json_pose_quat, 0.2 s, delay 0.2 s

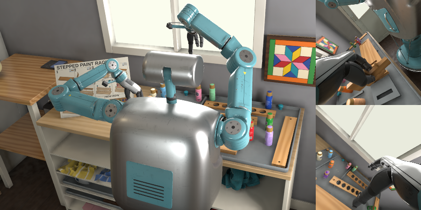R 509 41 435, 0 0 -100, 100 0 0, 96, tips 15 -12 123, 23 106 124, 6 106 125. L 383 321 173, 0 0 -100, -12 99 0, 8, tips 15 -35 124, 24 -58 125, 7 -58 125. Base. Camera -887 -479 1082, 75 40 -53, 41 -91 -10
{"right": {"position": [0.509, 0.041, 0.435], "rotation": [0.001, -0.707, -0.707, 0.000], "gripper": 0.096, "thumb": [0.015, -0.012, 0.123], "index": [0.023, 0.106, 0.124], "middle": [0.006, 0.106, 0.125]}, "left": {"position": [0.383, 0.321, 0.173], "rotation": [0.002, 0.060, -0.998, -0.002], "gripper": 0.008, "thumb": [0.015, -0.035, 0.124], "index": [0.024, -0.058, 0.125], "middle": [0.007, -0.058, 0.125]}, "base": [0.000, 0.000, 0.000]}

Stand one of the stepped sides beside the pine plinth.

{"left": {"position": [0.382, 0.313, 0.176], "gripper": 0.000, "thumb": [0.016, -0.046, 0.121], "index": [0.023, -0.054, 0.124], "middle": [0.006, -0.052, 0.123]}}
